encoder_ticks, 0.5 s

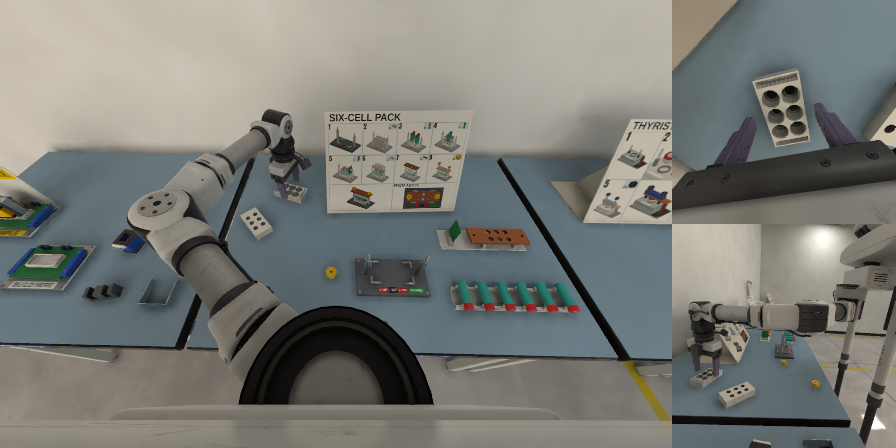R joints -55 90 94 79 90 86 86, 819 156 859, 0 1 -100, -93 36 0, 77. Torso joints 628. Base. Head 0 53. Camera 244 0 1411, 60 0 -80, 0 -100 0
1426,3071,3114,2952,3070,3029,3032,77,628,0,0,2048,2048,2652

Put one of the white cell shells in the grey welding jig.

1427,3053,3130,2950,3084,3011,3032,37,628,0,0,2048,2048,2650
